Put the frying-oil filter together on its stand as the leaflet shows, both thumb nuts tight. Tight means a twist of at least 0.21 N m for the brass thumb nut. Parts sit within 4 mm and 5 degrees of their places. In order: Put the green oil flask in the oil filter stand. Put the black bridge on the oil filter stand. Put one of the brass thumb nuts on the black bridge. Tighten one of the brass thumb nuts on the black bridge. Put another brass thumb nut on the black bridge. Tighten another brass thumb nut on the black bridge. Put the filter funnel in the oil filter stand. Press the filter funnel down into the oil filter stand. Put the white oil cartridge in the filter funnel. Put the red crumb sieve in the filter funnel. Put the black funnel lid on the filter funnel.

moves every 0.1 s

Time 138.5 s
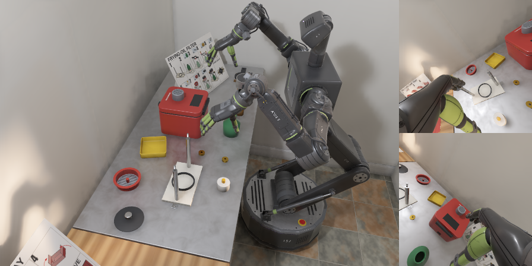C540 R526671571500600500400500504096t515488623i521606624m504606625r487607622l472604602e564642644 L520684472501600500600499495096t515512623i521394624m504394625r487393622l472396602e594683443

R501499501 L501499501
L503501507
L505505516
L508510527
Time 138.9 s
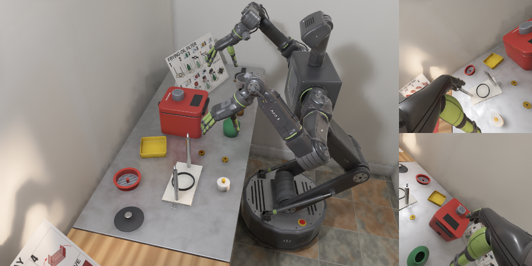C540 R526671571500600500400500504096t515488623i521606624m504606625r487607622l472604602e564642644 L521686477501600500600499496096t515512623i521394624m504394625r487393622l472396602e594684443

L510514538
L511517545
L512519548
L513520549
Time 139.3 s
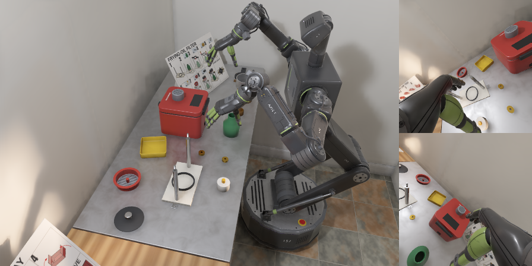C540 R526671571500600500400500504096t515488623i521606624m504606625r487607622l472604602e564642644 L526694496501600500600499496096t515512623i521394624m504394625r487393622l472396602e591685444

L513520550
L513520550e478497510
L513520550
L514519550
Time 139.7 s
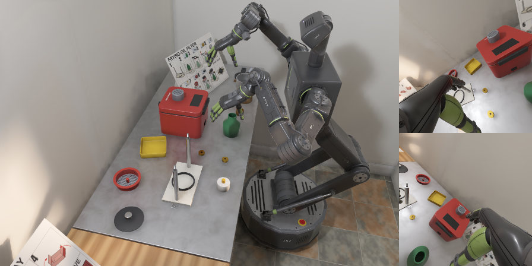C540 R526671571500600500400500504096t515488623i521606624m504606625r487607622l472604602e564642644 L531703518501600500600499496096t515512623i521394624m504394625r487393622l472396602e581683449

L514520549
L513520549500501501500
L513520550
L513520550501500500500e462497538
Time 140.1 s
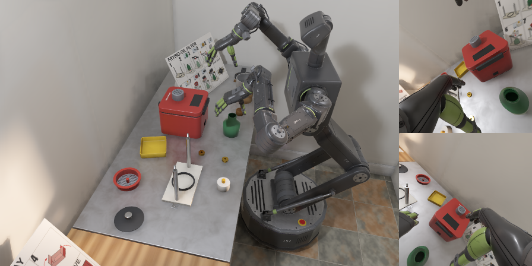C540 R526671571500600500400500504096t515488623i521606624m504606625r487607622l472604602e564642644 L535713539500600500600500495096t515512623i521394624m504394625r487393622l472396602e564683462

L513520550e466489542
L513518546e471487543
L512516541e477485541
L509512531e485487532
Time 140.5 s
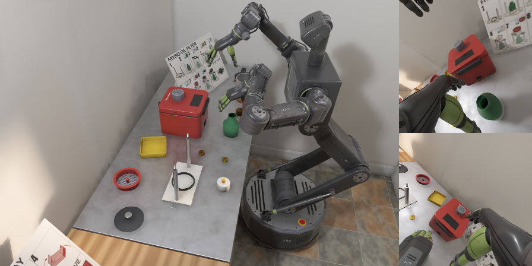C540 R526671572500600500400500504096t515488623i521606624m504606625r487607622l472604602e564642644 L540721558500600500600500495096t515512623i521394624m504394625r487393622l472396602e551678480

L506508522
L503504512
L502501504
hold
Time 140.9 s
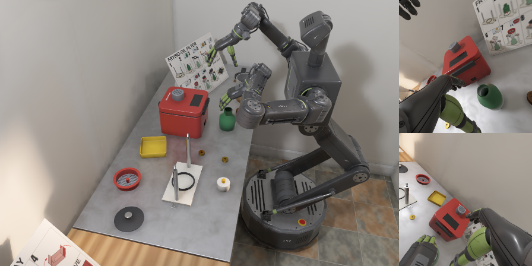C540 R526671572500600500400500504096t515488623i521606624m504606625r487607622l472604602e564642644 L541723562500600500600500495096t515512623i521394624m504394625r487393622l472396602e547676487

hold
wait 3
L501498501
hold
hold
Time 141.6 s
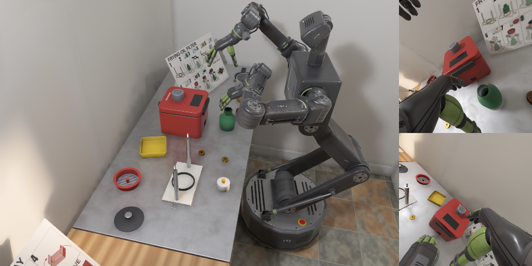C540 R526671572500600500400500504096t515488623i521606624m504606625r487607622l472604602e564642644 L541723562500600500600500495096t515512623i521394624m504394625r487393622l472396602e547676487

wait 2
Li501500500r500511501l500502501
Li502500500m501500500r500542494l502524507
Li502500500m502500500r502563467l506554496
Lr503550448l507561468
